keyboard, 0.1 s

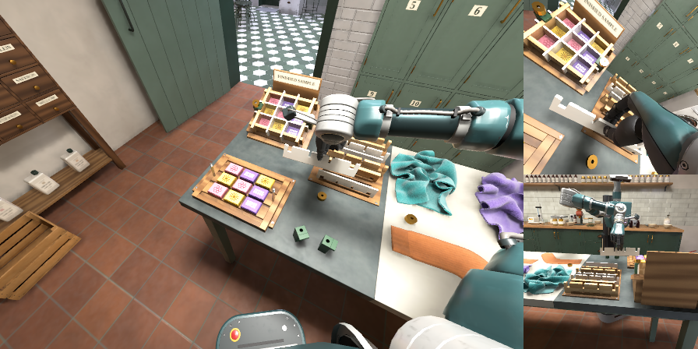R 177 416 412, 1 100 -1, 46 0 89, 1, tips 14 39 124, 24 55 126, 7 57 125, -9 42 57, -21 37 56. Base. Camera 554, 0 78 63, 100 0 0

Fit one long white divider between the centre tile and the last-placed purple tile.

> a23 r2 s2 x1
